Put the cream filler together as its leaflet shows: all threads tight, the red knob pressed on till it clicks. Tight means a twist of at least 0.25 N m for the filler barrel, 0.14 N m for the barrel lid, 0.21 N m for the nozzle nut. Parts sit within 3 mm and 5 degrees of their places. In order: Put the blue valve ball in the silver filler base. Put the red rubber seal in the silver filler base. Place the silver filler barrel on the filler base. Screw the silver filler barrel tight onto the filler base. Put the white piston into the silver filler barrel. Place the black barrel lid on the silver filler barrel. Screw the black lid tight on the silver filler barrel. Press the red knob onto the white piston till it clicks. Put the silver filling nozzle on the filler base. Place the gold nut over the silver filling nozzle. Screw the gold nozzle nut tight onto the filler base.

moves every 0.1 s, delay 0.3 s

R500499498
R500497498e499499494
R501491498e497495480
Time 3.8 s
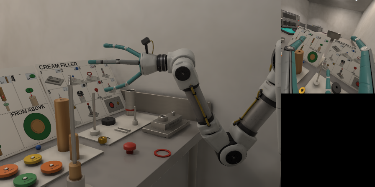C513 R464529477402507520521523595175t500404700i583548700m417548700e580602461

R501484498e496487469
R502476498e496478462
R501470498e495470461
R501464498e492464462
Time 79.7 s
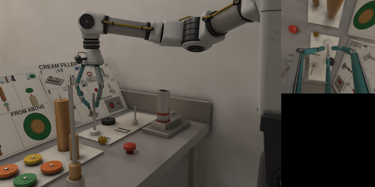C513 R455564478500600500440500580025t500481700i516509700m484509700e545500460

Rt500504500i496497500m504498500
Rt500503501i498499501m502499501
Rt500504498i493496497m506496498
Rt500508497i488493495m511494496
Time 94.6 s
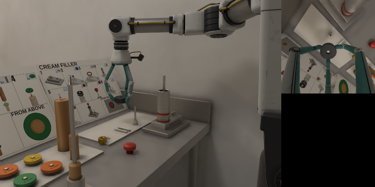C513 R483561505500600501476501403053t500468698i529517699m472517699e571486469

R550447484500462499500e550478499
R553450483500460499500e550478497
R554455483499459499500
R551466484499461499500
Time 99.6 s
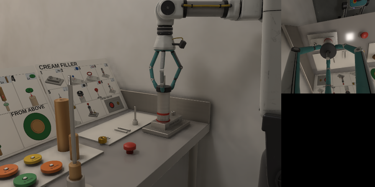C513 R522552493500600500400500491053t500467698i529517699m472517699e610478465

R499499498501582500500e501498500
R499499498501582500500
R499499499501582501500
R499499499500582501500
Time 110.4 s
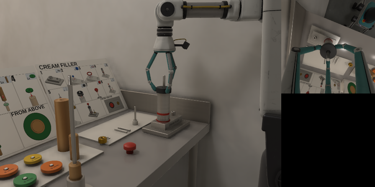C513 R522553493500600500424500435052t500468698i529516699m472516699e609478465

R499499499500584500500
R499499499500584500500e501497500
R500498499500583500500i479490494
R500498499500583500500
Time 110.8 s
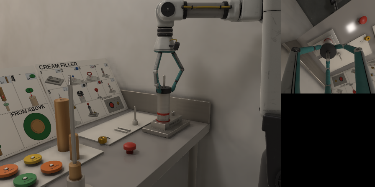C513 R522553493500600500402500519052t500468699i529516699m472515699e610479465

R500499499501584500500
R500499499501584500500
R500499499501584500500
R500499499500584500500
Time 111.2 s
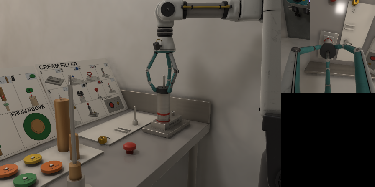C513 R522553493500600500463500593052t500467699i528516699m471515699e609478465

R500499499500584501500
R500499499500580501500t500512497i485492496m517491495
R500498499500560500500t500504499i495497499m506497499
R500498499500536500500t500499500i501500500m499500500
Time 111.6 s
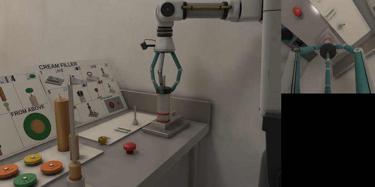C513 R522553493500600500550500587052t500468698i528516699m471515699e609479465

R500498498500517500500t500499500m499500500
Rt500498500i502501500m499501500
R500499498t500498500i502501500m499501500
Rt500494500i505503500m495503500
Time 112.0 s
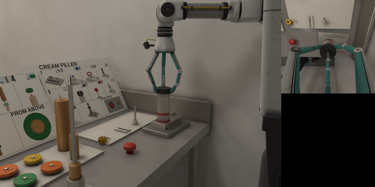C513 R522553493500600500590500544054t500467698i528517699m470516699e609480465

Ri505503500
Rt500496501m497503501
R500498498500496500500i502501501e501497500
R500498498500476500500m500501500e501496500
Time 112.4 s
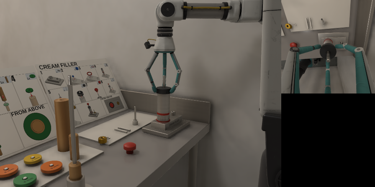C513 R522553493500600500592500538061t500463698i531518699m467517699e610480465

R500498498501453500500
R500498499501435500500
R501499498500426500500
R501499499500422499500
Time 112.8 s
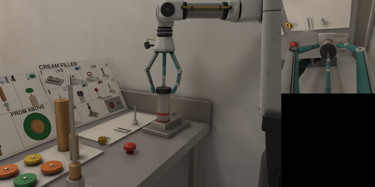C513 R521553493500600500587500549069t500459699i536521700m464520700e610479465

R501499498500421499500
R500499498500420500500
R500498498500420500500
R500498498500420500500e501497500
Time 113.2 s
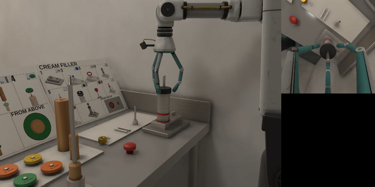C513 R522553493500600500538500592069t500459699i536520700m464520699e610479465

R500498499500420500500
R500498499500421500500
R500499499500421500500
R500499498500421500500
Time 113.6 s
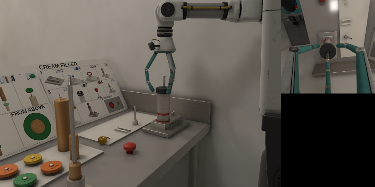C513 R522553493500600500455500589069t500459699i536520700m464520699e610479465

R500499498500420500500
R500498498501420500500
R501498498501420500500e501497500
R501498498501420500500
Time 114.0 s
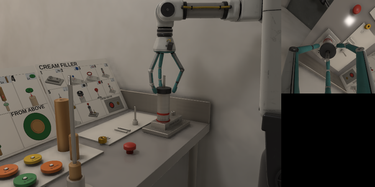C513 R521553493500600500401500515069t500459699i536520700m464520699e610479465

R501498498500420499500
R500499499500421499500
R500499499500421499500
R500499499500421500500
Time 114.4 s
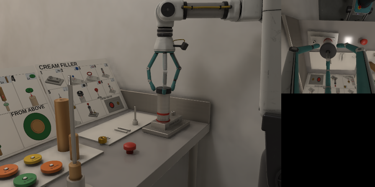C513 R522553493500600500418500443069t500459699i536520700m464520699e610478465

R500498498500420500500
R500498498500420500500
R500498498500420500500t500503500i497499500m503499500e501497500
R500499498500420500500i495497499m505498499
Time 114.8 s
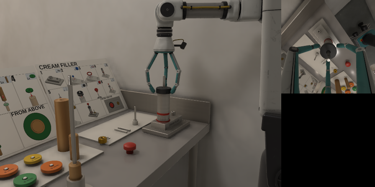C513 R522553493500600500488500401069t500459699i536520700m464520699e609479465

R500499498500424500500t500509499i489494498m511494498
R501499498500443500500t500504500i497498500m503498500
R500498499500469500500t500505500i501500501m503498501
R500498499500507501500t500503500i495496500m505498500
